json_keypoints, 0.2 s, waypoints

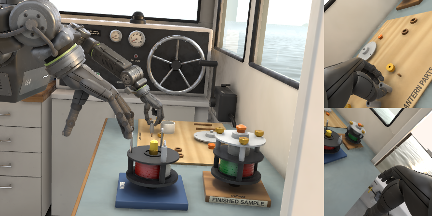R 423 -439 269, 0 0 -100, 94 34 0, 81, tips 13 -10 103, 18 89 104, 3 90 105, -11 90 102, -24 88 86. L 410 425 54, 0 0 -100, -100 8 0, 14, tips 13 -26 104, 20 -52 106, 6 -53 105, -8 -34 55, -18 -33 50. Base. Camera 596 -1068 467, -10 97 -23, 99 12 7
{"right": {"points": [423.6, -439.6, 389.0, 376.0, -456.1, 269.0, 470.7, -421.9, 268.9], "thumb": [12.5, -10.4, 103.3], "index": [17.7, 89.0, 104.3], "middle": [3.3, 89.6, 105.3], "ring": [-10.5, 89.9, 102.2], "little": [-23.7, 87.8, 85.8]}, "left": {"points": [409.6, 425.1, 173.9, 393.0, 426.6, 53.9, 426.7, 423.7, 53.9], "thumb": [13.0, -26.0, 104.4], "index": [20.4, -51.6, 105.7], "middle": [5.7, -53.1, 105.1], "ring": [-8.3, -34.1, 55.5], "little": [-18.0, -32.8, 50.1]}, "base": [0.0, 0.0, 0.000]}

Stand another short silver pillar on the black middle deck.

{"right": {"points": [423.6, -439.6, 389.0, 376.1, -456.0, 269.0, 470.7, -421.9, 269.0]}, "left": {"points": [409.1, 425.4, 166.4, 396.4, 426.6, 46.3, 422.4, 424.4, 46.4], "thumb": [13.0, -30.0, 104.4], "index": [20.4, -45.6, 105.7], "middle": [5.7, -48.1, 105.1], "ring": [-8.4, -33.3, 54.8], "little": [-17.7, -32.5, 49.7]}, "base": [0.1, 0.0, 0.000]}
